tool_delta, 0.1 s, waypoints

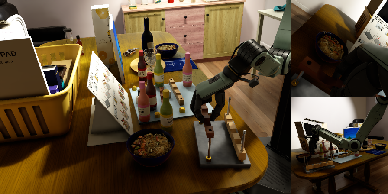R 186 520 793, -4 100 1, -100 -4 7, 17, tips 19 38 148, 31 74 150, 8 74 150, -13 51 68. Base. Camera 666, -3 47 88, 100 6 0

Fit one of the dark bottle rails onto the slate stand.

R500500504501500500486t502518494i499491498m499490496r500500500 B500500500
